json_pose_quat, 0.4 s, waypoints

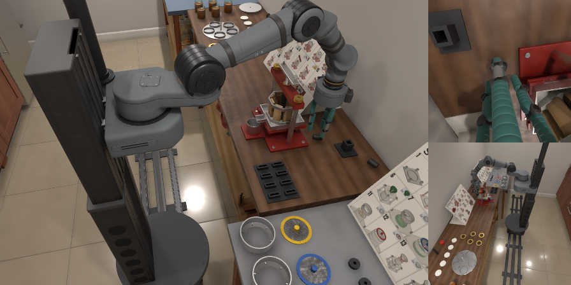R 664 52 849, 0 0 -100, -83 -56 0, 43. Base. Camera 108 -682 1648, 15 68 -72, 98 -22 -1
{"arm": {"position": [0.664, 0.052, 0.849], "rotation": [0.002, 0.884, -0.467, 0.000], "gripper": 0.043}, "base": [0.000, 0.000, 0.000]}

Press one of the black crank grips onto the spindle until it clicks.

{"arm": {"position": [0.664, 0.051, 0.844], "rotation": [0.001, 0.885, -0.466, 0.001], "gripper": 0.042}, "base": [0.000, 0.000, -0.001]}
